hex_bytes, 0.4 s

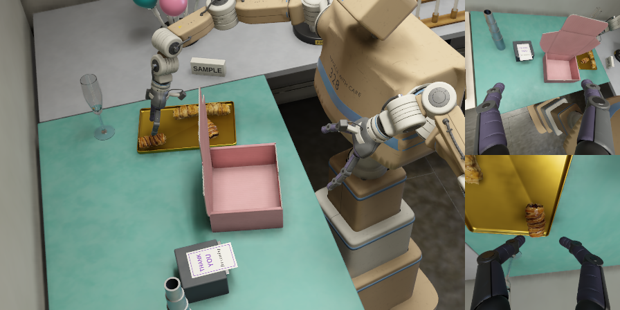R -371 1529 1559, -29 94 -15, 17 -10 -98, 58, tips 0 -38 146, 0 37 147. L 142 1176 1061, -64 74 21, 0 -27 96, 126, tips 0 75 146, 0 -74 147. Base. Camera 1628, -5 73 68, 100 7 0

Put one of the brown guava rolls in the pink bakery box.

7DF7D48DB8CA7B572B8928008008008008008008007F9800800800800000800800800800800800800800800
